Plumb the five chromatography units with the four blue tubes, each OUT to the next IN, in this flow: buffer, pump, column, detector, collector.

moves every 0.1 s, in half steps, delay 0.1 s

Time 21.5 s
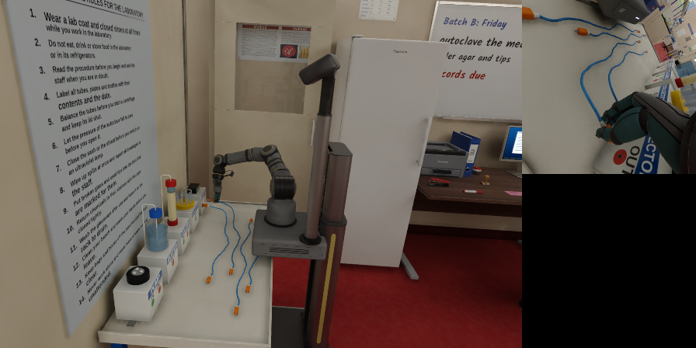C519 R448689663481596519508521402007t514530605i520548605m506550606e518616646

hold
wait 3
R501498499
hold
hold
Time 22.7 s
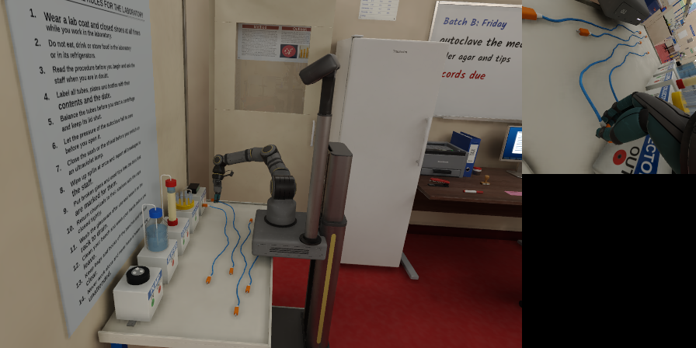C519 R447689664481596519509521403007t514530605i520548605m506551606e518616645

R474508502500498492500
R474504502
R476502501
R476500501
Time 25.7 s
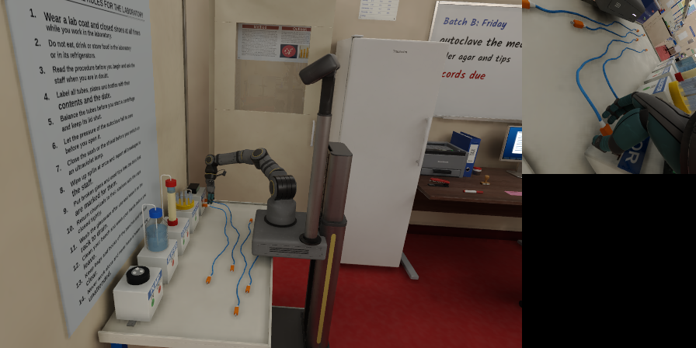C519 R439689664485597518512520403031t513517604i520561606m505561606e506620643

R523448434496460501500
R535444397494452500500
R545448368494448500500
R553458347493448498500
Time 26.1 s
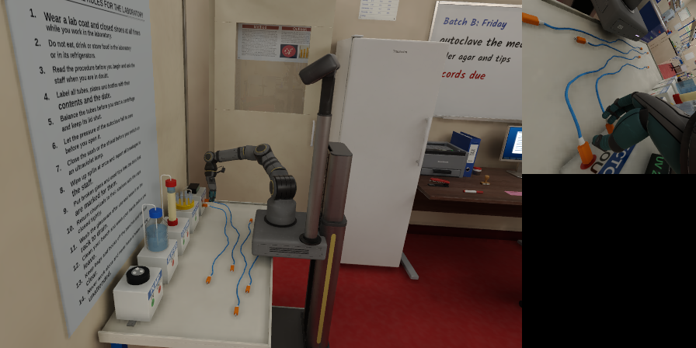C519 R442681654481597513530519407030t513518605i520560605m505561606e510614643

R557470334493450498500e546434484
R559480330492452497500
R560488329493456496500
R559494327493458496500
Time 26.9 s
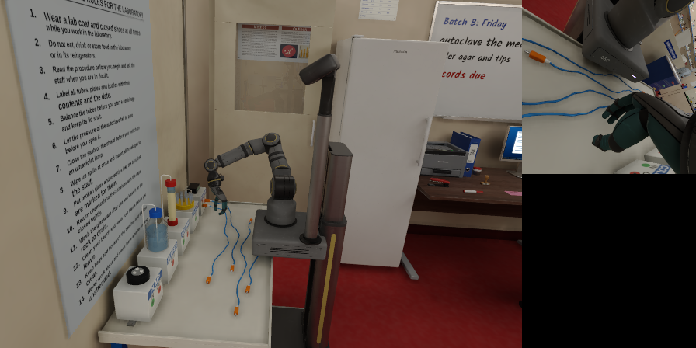C519 R459677603481598498570512430030t513518605i520560605m505561606e519599638

R554514329493460493500
R554516329493458493500
R554518329493458493500
R554522329493456493500
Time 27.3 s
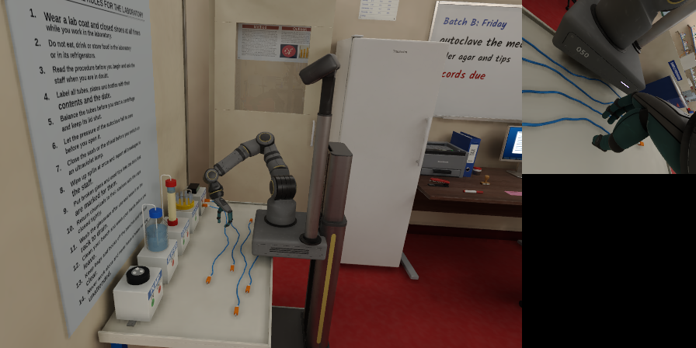C519 R468679577485599492584508446030t513518605i520560605m505561606e510598635

R553526330492454491500
R552532331492450491500
R550536336490446490500
R543540354490444490500
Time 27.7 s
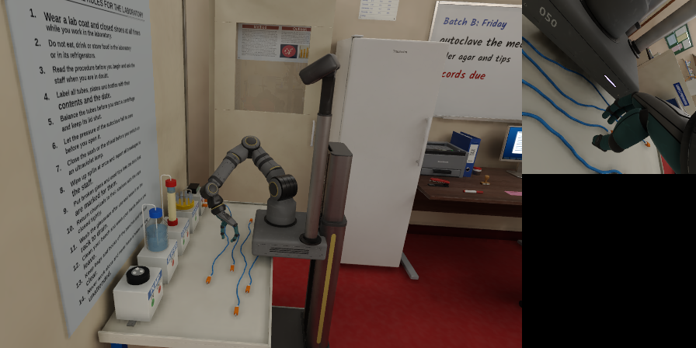C519 R476683552492599485595503468030t513518605i520560605m505561606e493601626

R536542376490442490500
R524538416492450491500
R515532449493460493500
hold
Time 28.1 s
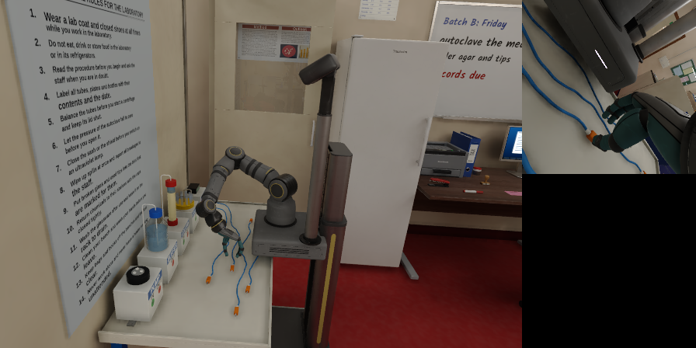C519 R481689533503598480600496496030t513518605i520560605m505561606e475611610

R503510492497486497500
hold
hold
hold
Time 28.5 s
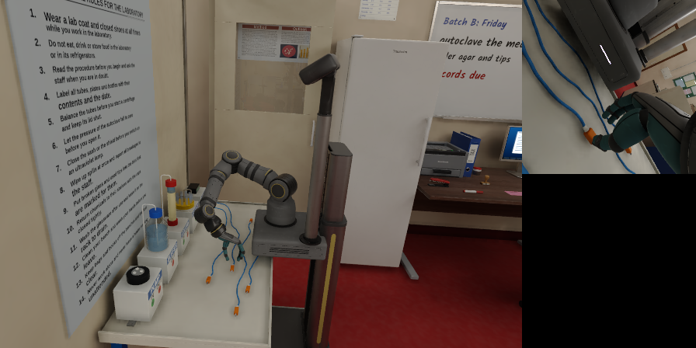C519 R482691531506598479600495505030t513518605i520560605m505561606e472614605

hold
R500518503
R500534503t500504500i500497500m500497500
R500550503t500506500i500495500m500495500
R499550501t500506500i500495500m500495500e490518487
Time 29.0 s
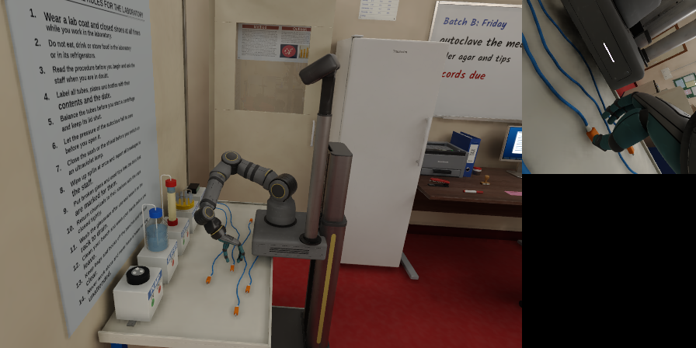C519 R482694531506598479600495505027t513520605i520559605m505560606e472615605

R500538500t500506500i500495500m500494500e492514486
R500522500t500505500i500495500m500494500
Rt499505500i500495500m500494500
Rt499505500i500495500m500494500
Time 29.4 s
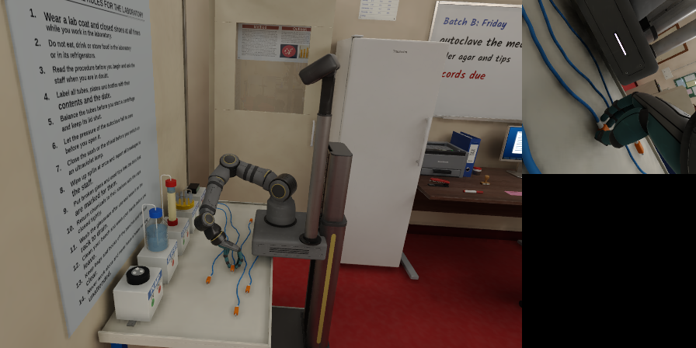C519 R482699531506598479600495505014t513526605i520553605m505552606e470618603

Rt500506500i500495500m500496500
Rt500501499i500495500m500500499
Ri500494500
Rt501511497i499497499m500494498
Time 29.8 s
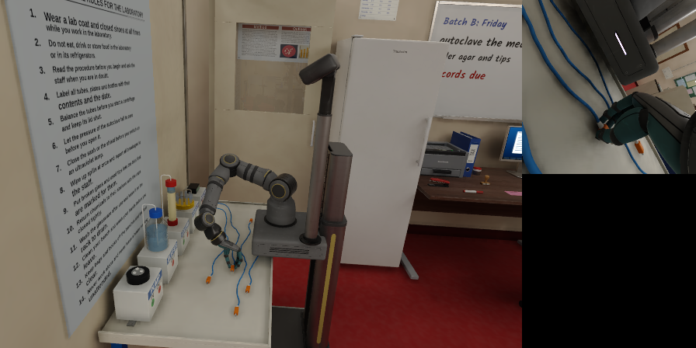C519 R482699531506598479600495505010t512527605i521548606m505551606e470618603

Rt502519494i498495497m500490496
R499500501t503525491i498492496m500488495
R498492504500508500500t502523491i498491496
R497480511500520500500
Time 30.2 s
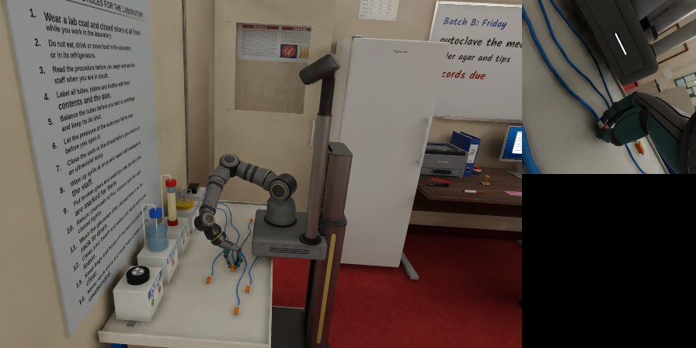C519 R482699531506598479600495505007t513529605i520548605m506550606e470618603

R489462532500538500500t502519493i498492497m498490496
R479450559500556500500t502516494i498494497m498491496
R465448597500568500500
R452452629500576500500
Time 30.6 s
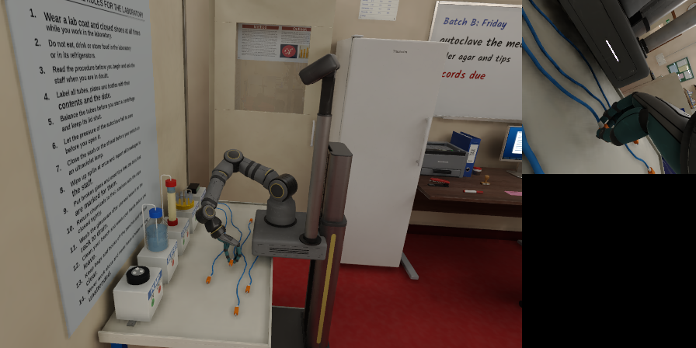C519 R480694536502598479599495485007t513529605i520548605m505550606e474614610

R443464654500578500500t501517494i499492498
R437472666500576500500t501519493i499491497m500490495
R436480673501572499500t502521492i499490497m500489495e633474586
R433486675501570499500t502522491i498490496m500488495e620482565
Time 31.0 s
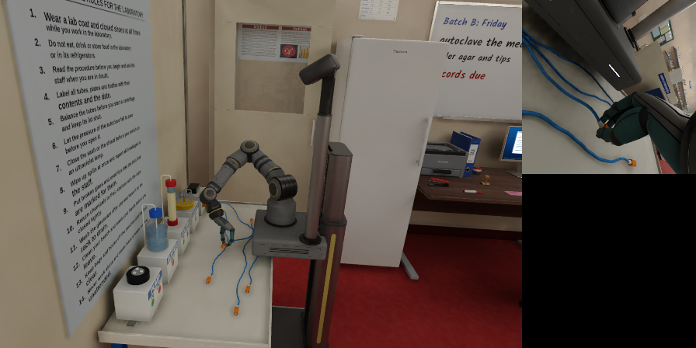C519 R471689558493598479585495448007t513530605i520549605m505550606e492608630

R431490677501570499500e605490549
R429494674500570500500e591498537
R426498671500574500500
R426500665500576500500
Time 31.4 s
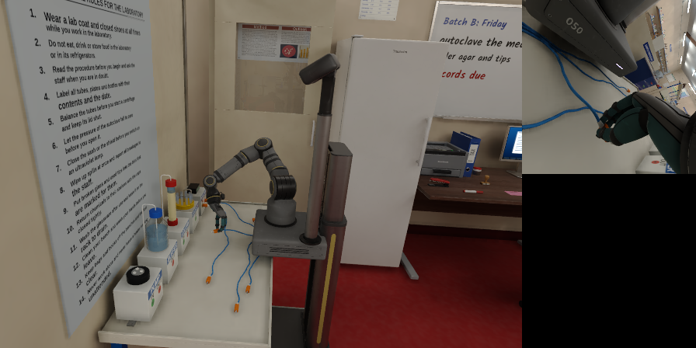C519 R460687584487598483561494421007t513530605i520548605m506550606e510606639

R428504644500578500500
R433508617501574499500
R445510578503564500500
R459510547503548500500t501520493i498491497m499489495
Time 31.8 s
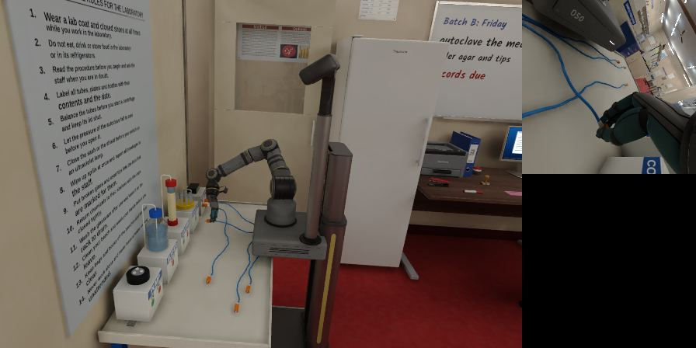C519 R449688606482598489525494403007t513530605i520548605m506550606e517608643

R477506522501530501500t501516494i499493497m499491496
R489504508500516500500
hold
R497500500
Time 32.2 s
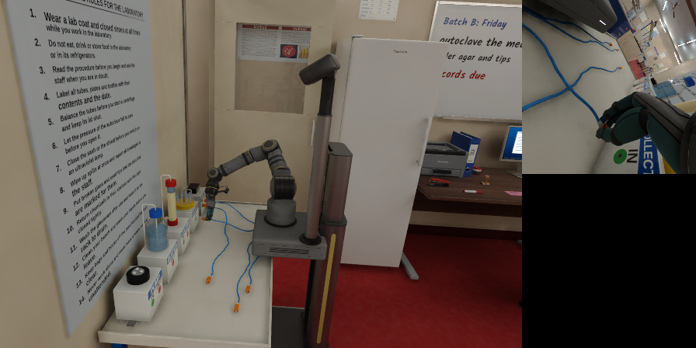C519 R445689610480598493509495401007t513529605i520548605m506550606e519608643

hold
hold
R483498497500502500500
R470498495500506500500
R463498496
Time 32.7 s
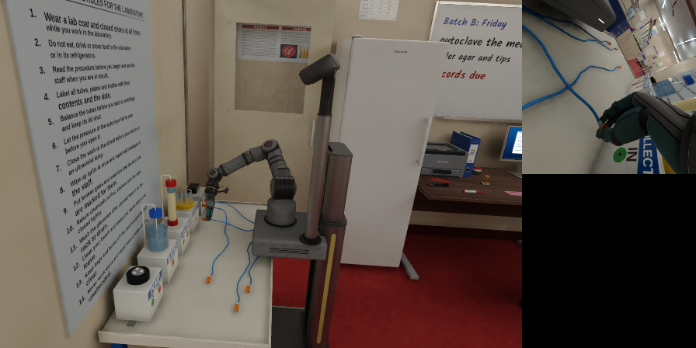C519 R444689610480598493508495400007t513529605i520548605m506550606e519609643

R465498498
R470498501
R473500504
R476500507
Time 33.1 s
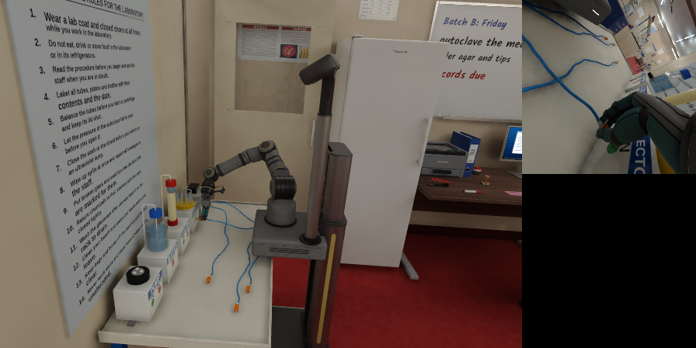C519 R439688610480598494505494400007t513529605i520548605m506550606e515610643

R474502508
R469502511t501517494
R464502512t500519493i498491497m498489495e472508494
R467502512t500520492i497490497m498488495
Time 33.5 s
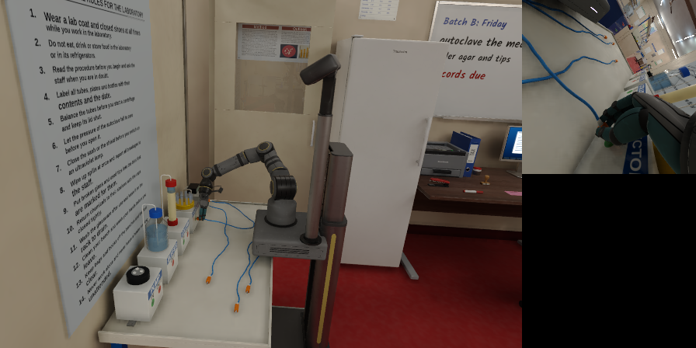C519 R437689610481598493506494400007t516531605i521550605m506551606e512611642

Rt499520492i496488496m498487494
Rm499486493
hold
hold
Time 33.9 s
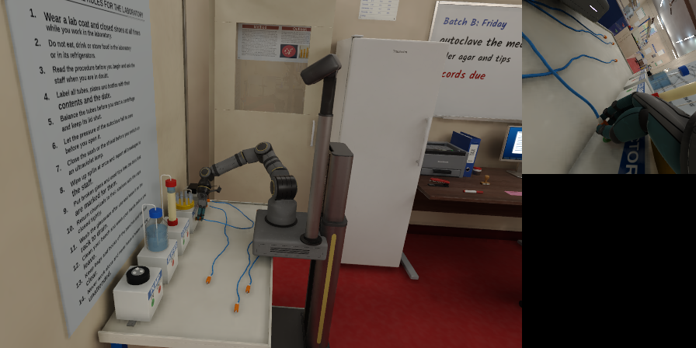C519 R435689611481598493507494400007t517534604i522552606m505553607e510612642

R493500498t499513495i497489497m500488496
R503500492t499505499i499496499m500496499
R506500492t500499500i500501500m499500500
Rt500499500m499501500
Rt500499499i500503500m500503500
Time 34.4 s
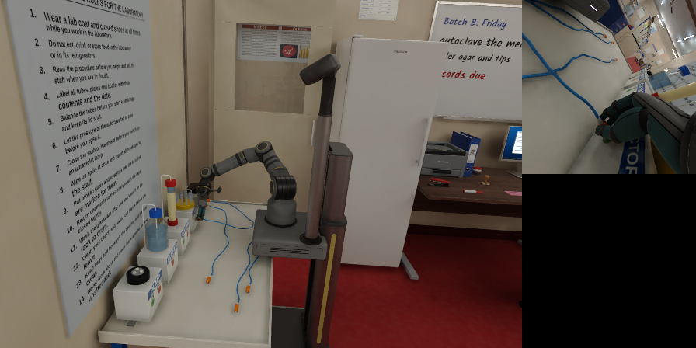C519 R435689611480598494506495400009t516531605i522552606m505553607e511611642

Rt500499499i500503500m500503500
Rt500496499i499505499m500505499
Rt498489499i499508499m500508498
Rt497487499i498506499m500505498
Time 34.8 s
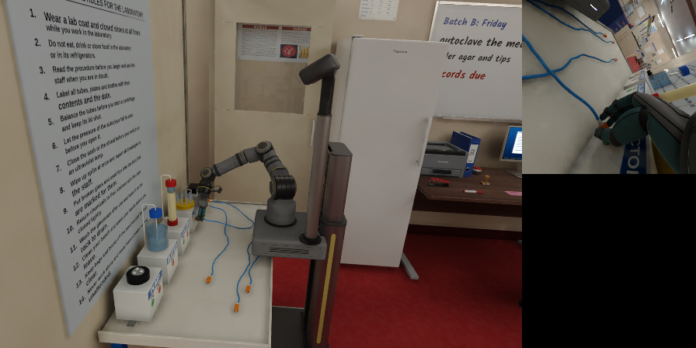C519 R436689610480598494505495400016t516528604i522556606m505557607e511611642

Rt497492500i499503500m501502499
R500498500i499500500
R500488497500492500500t499501501
R506474492501484501500
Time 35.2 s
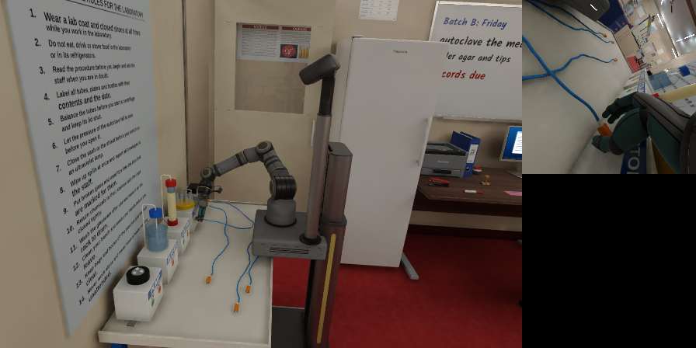C519 R436689610480598494505495400032t513517604i521561605m505561605e512611642

R518460472501468501500
R534450446503456500500
R554452412503444500500
R572460381501440499500
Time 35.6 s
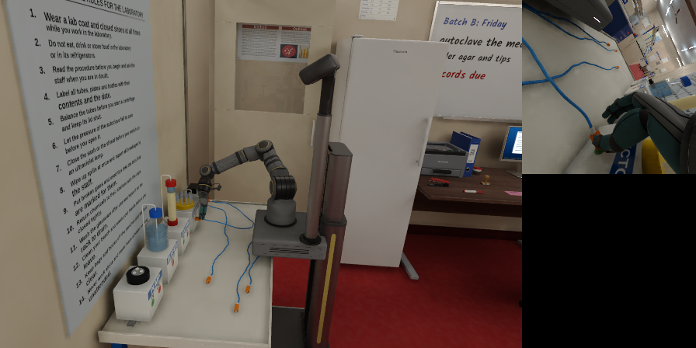C519 R438684607480598492518495402030t513518605i520561605m506561605e511609641

R583474362501440499500e491462479
R589486350501444499500e483466477
R591496346500448500500e471474473
R591504346499450499500e461482471
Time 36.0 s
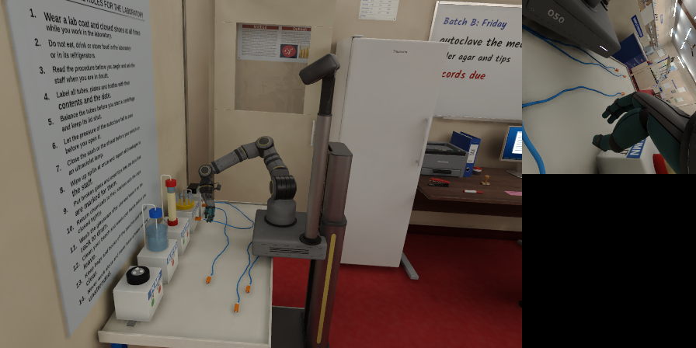C519 R449679588483598488547497412030t513518605i520561605m506561605e510603638

R591510343499452499500
R591512343499452499500
R591516343499454499500
R589518345499454499500
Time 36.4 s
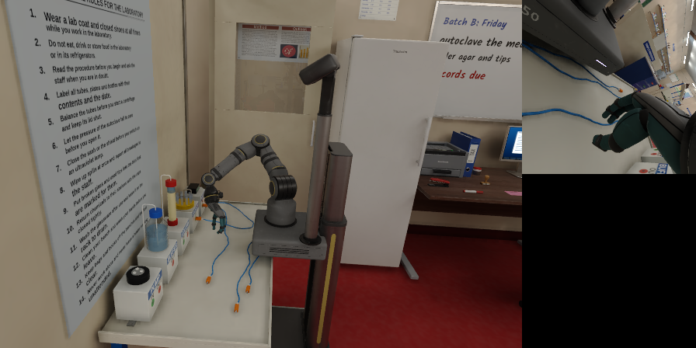C519 R461680567487598484565497424030t513518605i520561605m506561605e503600633

R587522345499452499500
R587524345499450499500
R587526345499444499500
R584528348499440499500
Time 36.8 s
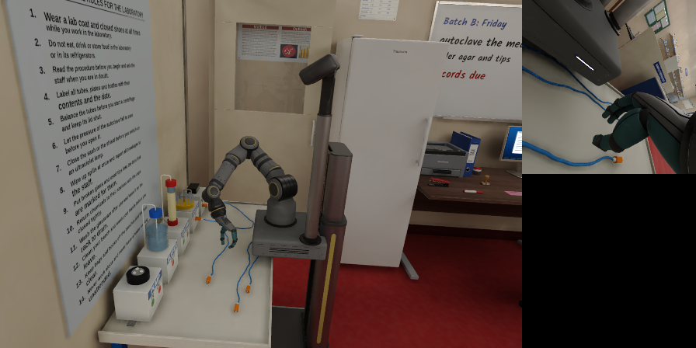C519 R476683540492598482584496445030t513518605i520561605m506561605e489602622

R575528364497438500500
R562528388497438500500e425556370
R544522425497446500500e442578411
R526516455497458500500e457594452
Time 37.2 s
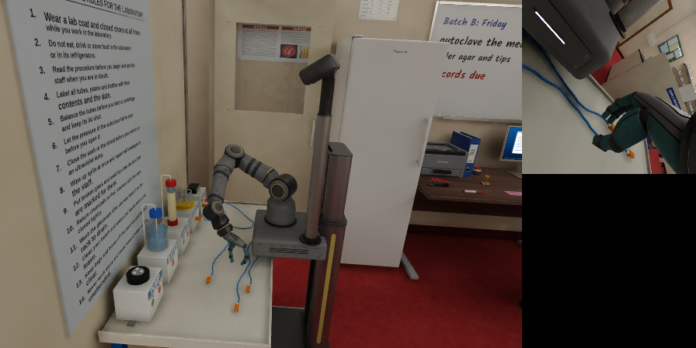C519 R488687519499598480597495474030t513518605i520561605m506561605e473608602

R513508479499474499500e473580484
R503504492e486554494
hold
hold
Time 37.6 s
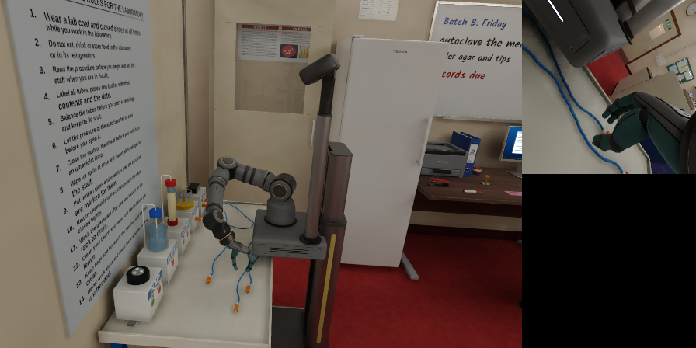C519 R492689513504598479600495493030t513518605i520561605m506561605e468620596

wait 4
R500498503
hold
hold
R500498503
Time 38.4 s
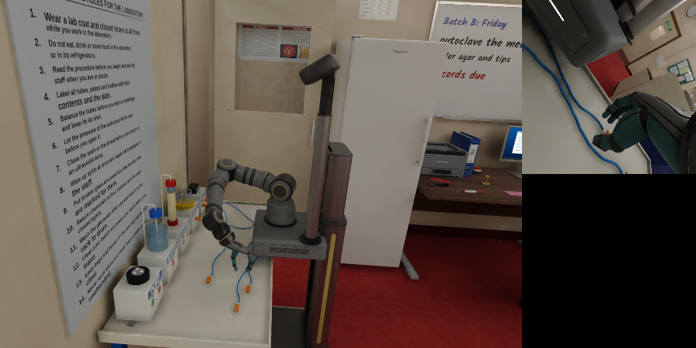C519 R492690513504598479600495493030t513518605i520561605m506561605e468621596

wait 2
B498504500
B491514500
B484525499
B480531499
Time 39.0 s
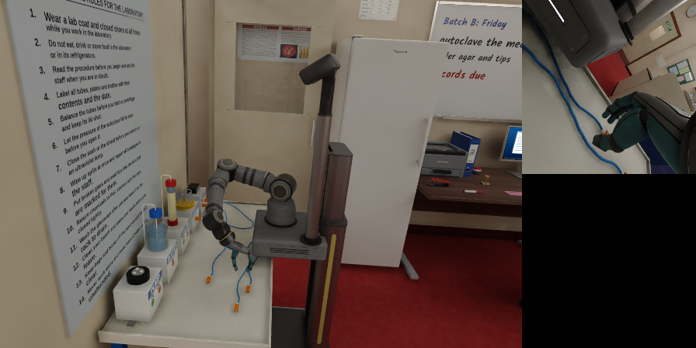C519 R492689512504598479600494493030t513518605i520561605m506561605e469621594

B483527499
B490515499
hold
hold
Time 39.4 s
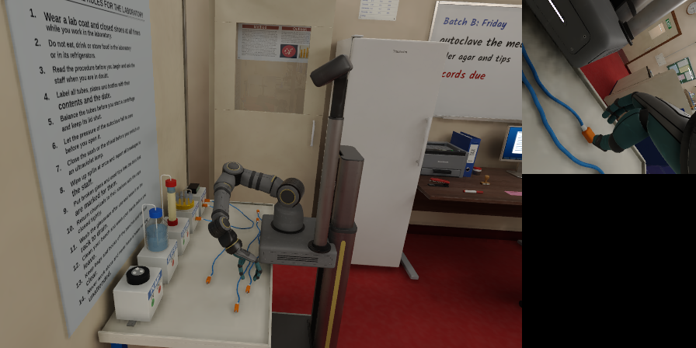C519 R499690500504598480600495493030t513518605i520561605m506561605e475621584

hold
hold
hold
hold
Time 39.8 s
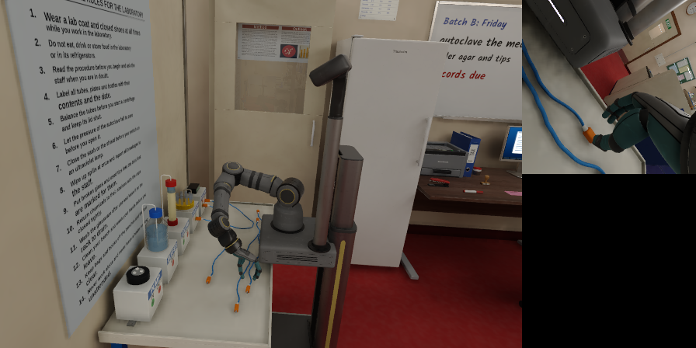C519 R499689501504598479600495493030t513518605i520561605m506561605e475621584

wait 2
R497498506 B500501502
R494498508500502500500 B500501504
R491500511 B499502506
R490500515500504500500 B499502507
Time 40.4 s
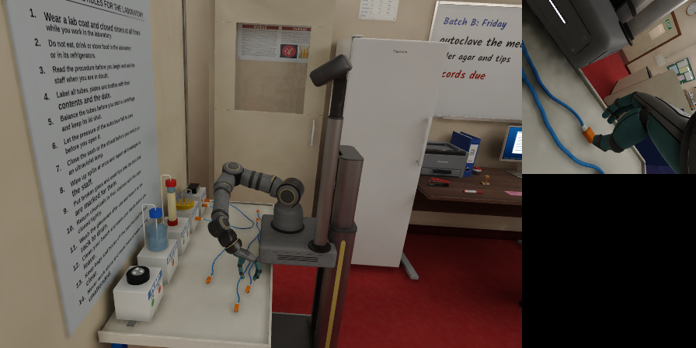C519 R499689501504598479600495493030t513518605i520561605m506561605e475621584

R488500517500504500500 B499503509
R487498521500506500500 B499504511
R484498524500506500500 B499505513
R481498526500508500500 B499505514
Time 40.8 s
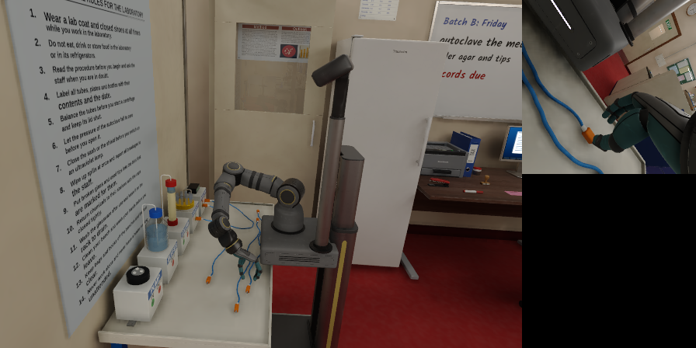C519 R499689501504598479600495493030t513518605i520561605m506561605e476621583

R478500529500508500500 B499505515
R477500533500508500500 B499505516
R475500535500510500500 B499506518
R472498538500510500500 B498506520
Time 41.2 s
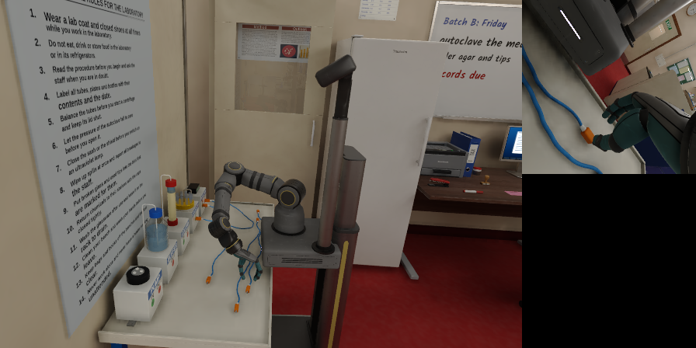C519 R499689500504598479600495494030t513518605i520561605m506561605e477620583

R471498539500510500500 B498507521
R471498542500510500500 B498507521
R468500545500512500500 B498508522
R467500546500512500500 B498508523
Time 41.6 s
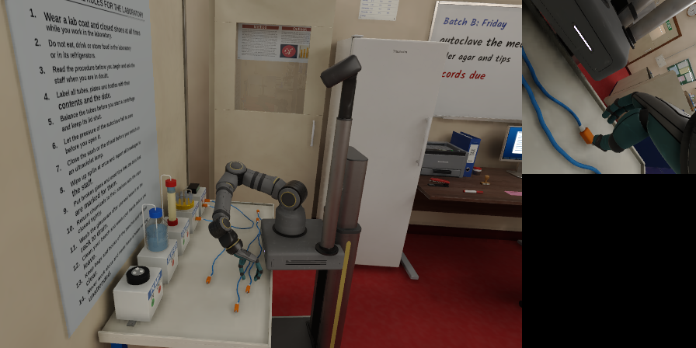C519 R500689500504598479600495494030t513518605i520561605m506561605e479620582

R466500549500514500500 B498508524
R466500549500514500500 B498508525
R465500550500514500500 B498508526
R464498552500514500500 B497509526
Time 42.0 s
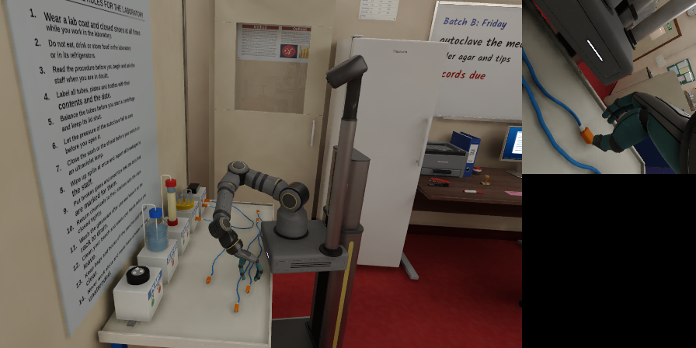C519 R500689500504598479600495494030t513518605i520561605m506561605e481619582

R461498552500514500500 B497509526
R462498553500514500500 B498509526
R464500552500512500500 B498509526
R461500552500514500500 B498509526
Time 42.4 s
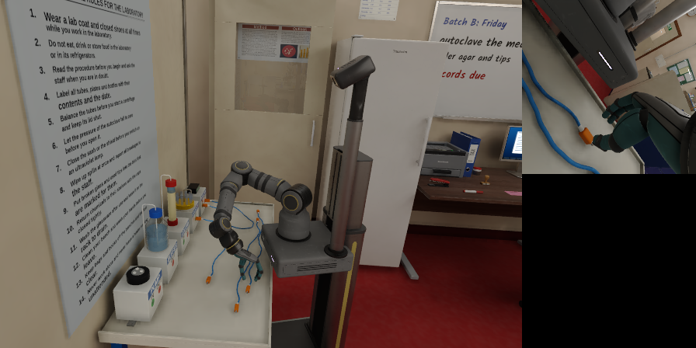C519 R500689500504598479600495494030t513518605i520561605m506561605e485618581

R464500552501514501500 B497509526
R464500552501514501500 B498508526
R464500552503514500500 B498508526
R462500550501512499500 B498508525
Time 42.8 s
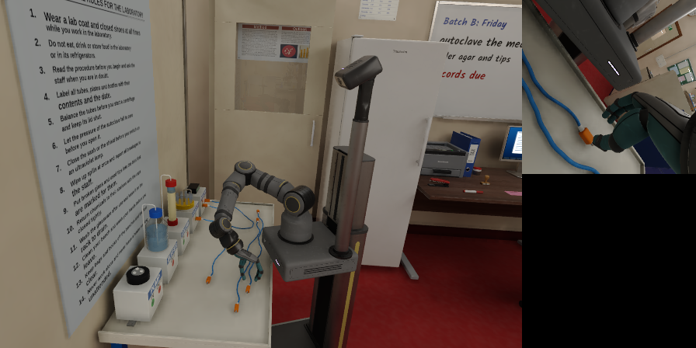C519 R500689500504598479600495494030t513518605i520561605m506561605e488618580

R462500547500512500500 B498508524
R467498546500512500500 B498508523
R467498546500512500500 B498508523
R469498543500512500500 B498508522
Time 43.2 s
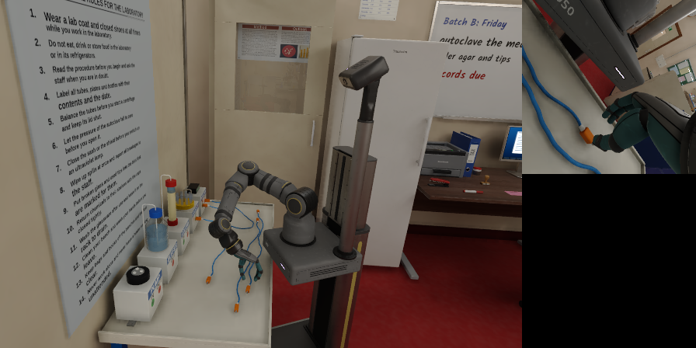C519 R500689500504598479600495494030t513518605i520561605m506561605e492617578

R469500540500512500500 B498507521
R471500539500510500500 B498506519
R472500538500510500500 B498506518
R474500536500510500500 B498506517
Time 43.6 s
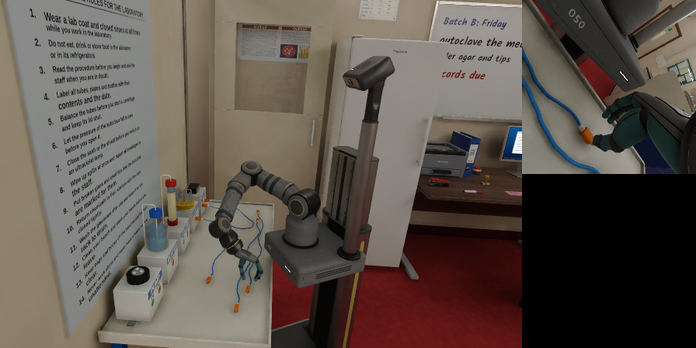C519 R500689500504598479600495494030t513518605i520561605m506561605e496617577

R477500531500508500500 B499505516
R478500529500508500500 B499504514
R480500525500508500500 B499504512
R483498522 B499504511
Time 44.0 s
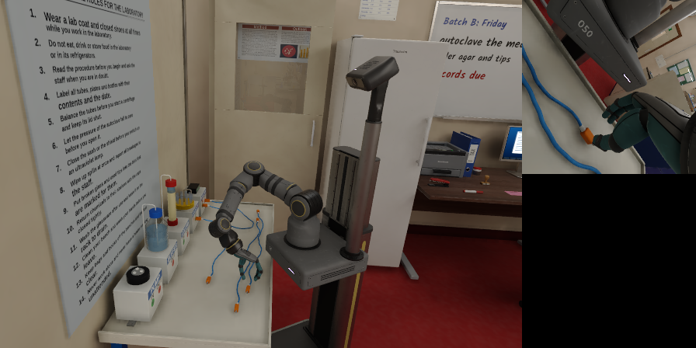C519 R500689500504598479600495494030t513518605i520561605m506561605e498617576

R485498520500506500500 B499504509
R486500517 B499503508
R488500514 B500502506
R493500510500502500500 B500501504
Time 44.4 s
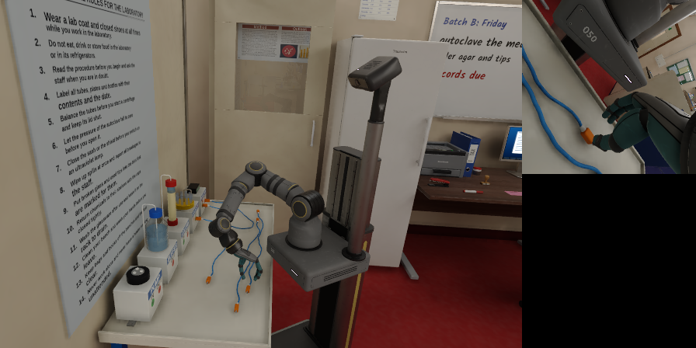C519 R500689500504598479600495494030t513518605i520561605m506561605e500616576

R494500506 B500501502
hold
hold
hold
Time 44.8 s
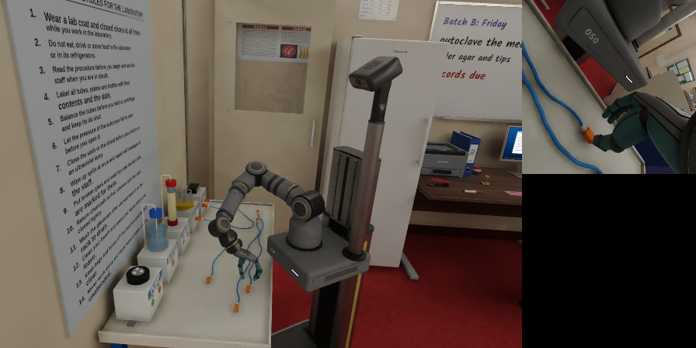C519 R499689501504598479600495493030t513518605i520561605m506561605e501616576

R500510500
R503522500e496496493
R503540500e490490481
R501552501t500503500i500497500m500497500e488488476
R501552501t500505500i500495500m500495500e486492474
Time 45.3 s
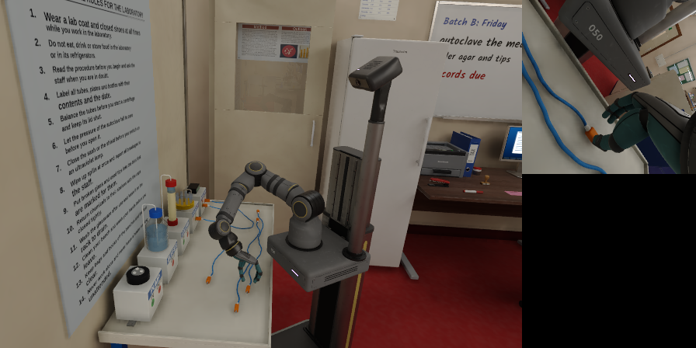C519 R499693501504598479600495494030t513518605i520561605m506561605e500616575

R499542501t500505500i500495500m500495500e489496480
R499528501t500505500i500494500m500495500
Rt500505500i500494500m500495500
Rt500505500i500494500m500495500
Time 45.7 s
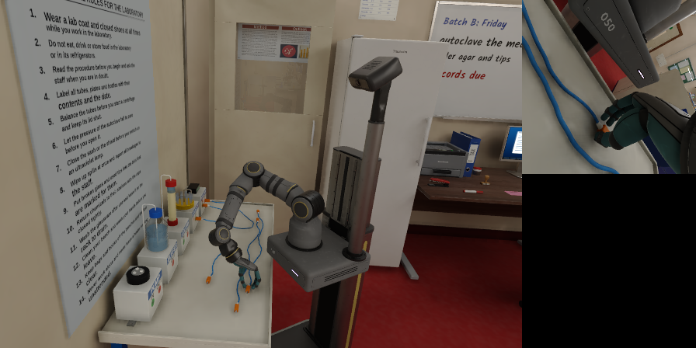C519 R499699501504598479600495493018t513524605i520554606m506555605e499615572

Rt500505500i500494500m500495500
Rt500506500i500494500m500495500
Rt500501500i500493500m500499500
Ri500493499
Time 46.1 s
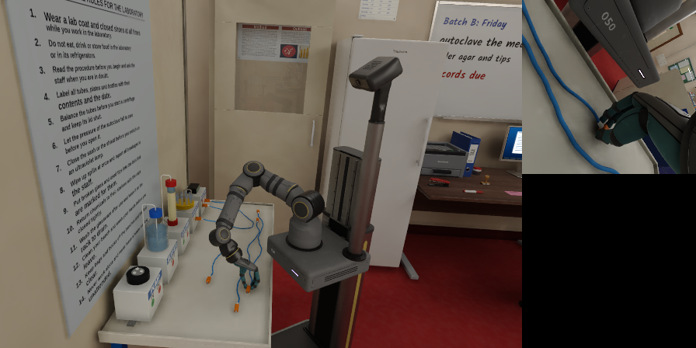C519 R500699501504598479600495493010t513527605i521549606m506551606e498615571

Rt501508497i499496498m499496498
Rt502516495i498495497m499493497
Rt503523491i497492496m499490495
Ri497490496m499489496
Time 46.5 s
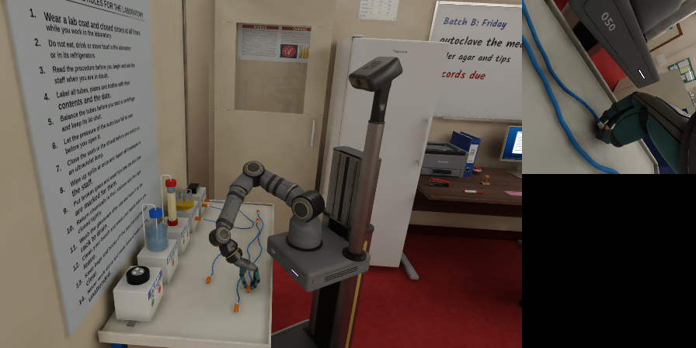C519 R500699501504598479600494493008t513528605i520547606m505550605e498615571

R499500499500502500500
R497490497500508500500
R493478493500520500500m500490495
R476462481500538500500t502518493i499490496m501491495
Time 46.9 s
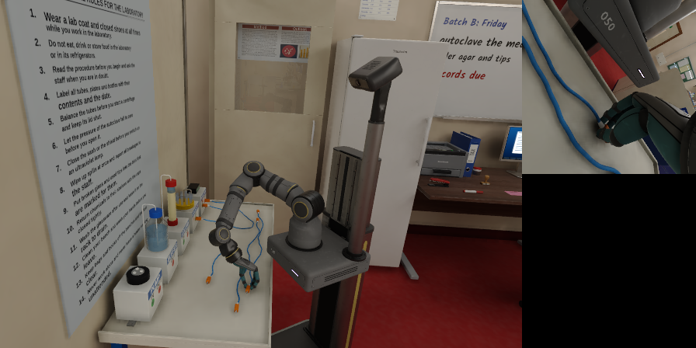C519 R499699501504598479599495492007t513529604i519548606m504550606e499615571

R455448468500556500500t501515495i499492497m501493496
R420446446500572500500
R391450427500580500500
R369460410500584500500
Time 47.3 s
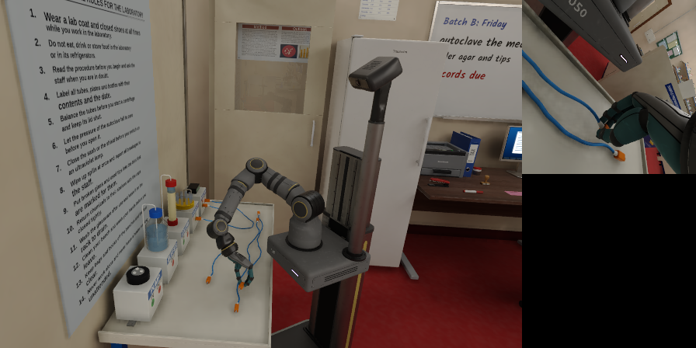C519 R492692496497598479593495464007t513529605i520548606m506550605e501612574

R355470401500582500500t502518494i498491497m499491497e469498444
R349478398499582501500t502519493i498490496m499490496e463500430
R345486396499580501500t502521492
R345492399499582501500i498489496m499489495
